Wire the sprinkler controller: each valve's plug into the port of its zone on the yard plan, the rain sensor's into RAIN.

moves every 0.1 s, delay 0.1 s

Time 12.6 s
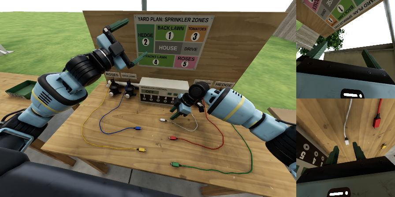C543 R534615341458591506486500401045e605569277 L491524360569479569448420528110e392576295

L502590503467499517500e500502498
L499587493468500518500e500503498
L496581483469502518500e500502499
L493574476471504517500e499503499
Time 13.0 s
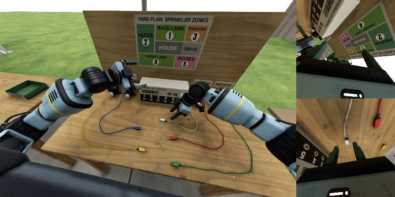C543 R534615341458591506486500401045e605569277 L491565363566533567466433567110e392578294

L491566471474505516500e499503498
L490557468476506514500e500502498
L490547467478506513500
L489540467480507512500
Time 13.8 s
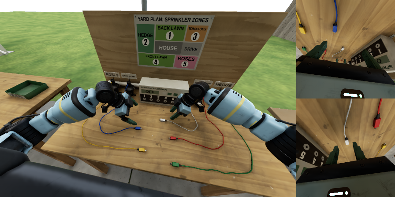C543 R534615341458591506486500401045e605569277 L483610337547587513499486599110e392580292

L494510484492504504500
L496506489495503503500
L497504494497501502500
hold
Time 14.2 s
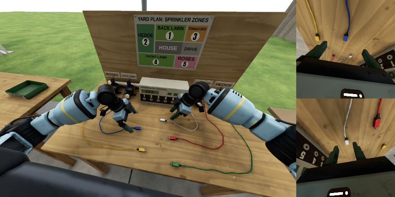C543 R534615341458591506486500401045e605569277 L480615329542591499505499600110e392580292

L500501500
hold
hold
R494507500
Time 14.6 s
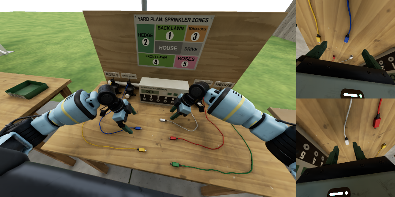C543 R534615341458591506486500401045e605569277 L480615329541591498505500600110e392581292

R488514501 L500499500
R486517501
R488517501500501500500
R489518501
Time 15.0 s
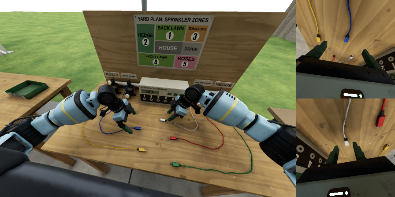C543 R530620341458591506486500401045e601572278 L480615329541591498505500600110e392581292

R489518501
R489517501
R492516501
R495511501
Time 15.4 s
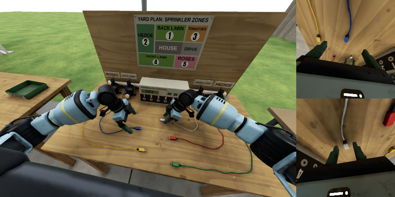C543 R525628342458591506485500401045e597576279 L480615329541591498505500600110e392580292

R498505500
hold
hold
R500500500500500500460
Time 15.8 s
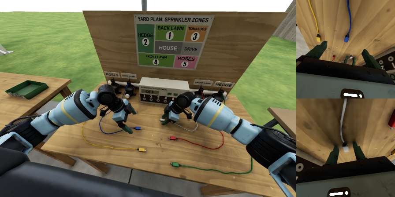C543 R523631342458591506485500401045e595577279 L480615329541591498505500600110e392580292

R500500501500500500460
R500500500500500500460
R500500500500500500471
hold
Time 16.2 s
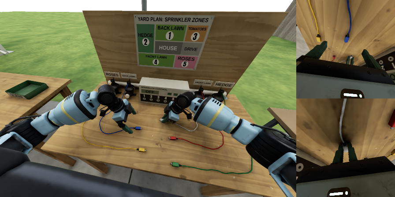C543 R523631342458591506485500401015e595577279 L480615329541591498505500600110e392580292

hold
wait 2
R501493501501506500500
R501486502501512500500
R502484502500516500500e510492499
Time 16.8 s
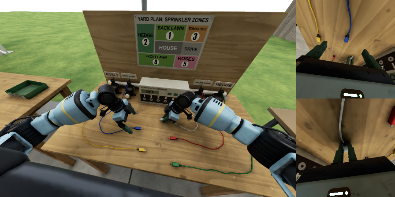C543 R524629342459591509479500402015e596577279 L480615329541591498505500600110e392580292

R503485502500517500500
R506485503500518500500
R507484504500518500500
R509487504500518500500
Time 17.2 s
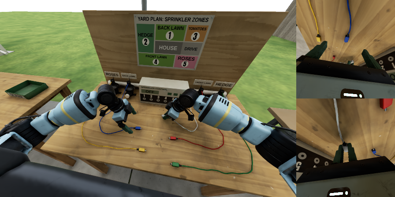C543 R526622343463591519454500411015e600574278 L480615329541591498505500600110e392580292

R510489504500518500500
R512490504500518500500
R513491505500518500500
R515492506500519500500
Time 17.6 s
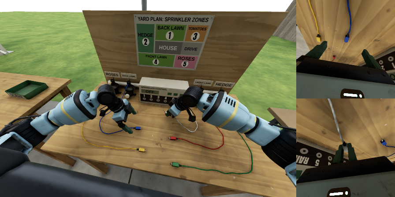C543 R531617345470591529431500427015e603572277 L480615329541591498505500600110e392580292

R515494506500518500500
R515497506500518500500e504496498
R515498506500518500500
R516499507500518500500
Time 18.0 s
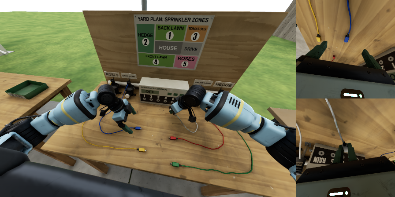C543 R537615348479591536414500450015e605571276 L480615329541591498505500600110e392581292

R516501507500518500500
R516502508500518500500
R515503508500518499500
R514504509501518499500
